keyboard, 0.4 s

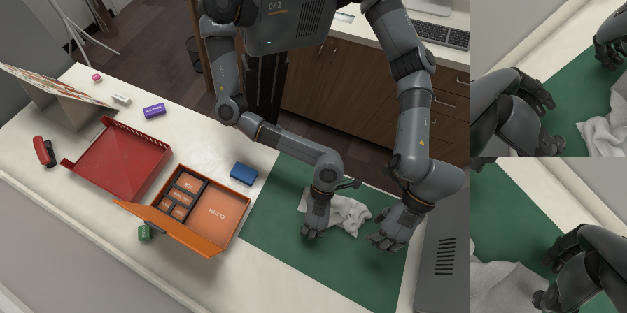R 218 767 135, 1 100 -1, -25 0 -97, 36, tips 17 21 124, 26 73 124, 6 73 124, -15 73 121. L 371 695 103, -1 100 -1, 48 1 88, 39, tips 17 -19 123, 26 -74 125, 6 -75 125, -15 -75 121. Base. Camera 800, -5 89 45, 100 5 0

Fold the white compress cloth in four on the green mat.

R> f21
